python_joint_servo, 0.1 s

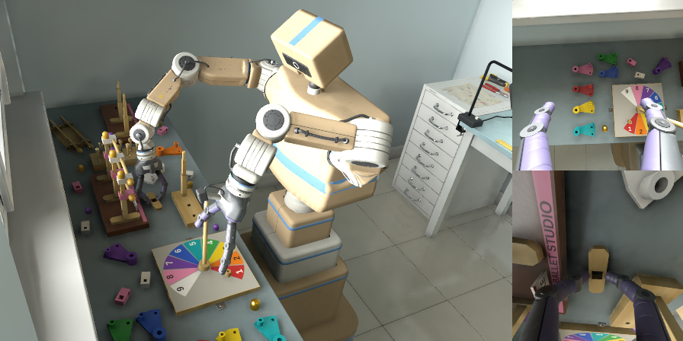R joints 103 17 -127 69 -45 31 -38, 490 -164 16, -4 31 -95, -99 -15 0, 21, tips 0 -20 146, 0 18 146. L joints 151 37 -134 86 -71 29 -137, 498 378 313, 37 0 -93, 0 -100 0, 126, tips 0 75 146, 0 -74 147. Torso joints 378. Base. Camera 779 1065 1051, -39 -71 -58, -90 42 9
right.servo_j([1.792, 0.300, -2.208, 1.209, -0.791, 0.542, -0.655])
right.gripper.move(0.021)
right.move_thumb(0.000, -0.020, 0.146)
right.move_index(0.000, 0.018, 0.146)
left.servo_j([2.635, 0.649, -2.334, 1.504, -1.244, 0.499, -2.390])
left.gripper.move(0.126)
left.move_thumb(0.000, 0.075, 0.146)
left.move_index(0.000, -0.074, 0.147)
torso.move(0.378)
base.move(0.000, 0.000, 0.000)

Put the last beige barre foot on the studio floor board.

right.servo_j([1.803, 0.302, -2.207, 1.212, -0.800, 0.551, -0.653])
right.gripper.move(0.007)
right.move_thumb(0.000, -0.011, 0.142)
right.move_index(0.000, 0.006, 0.142)
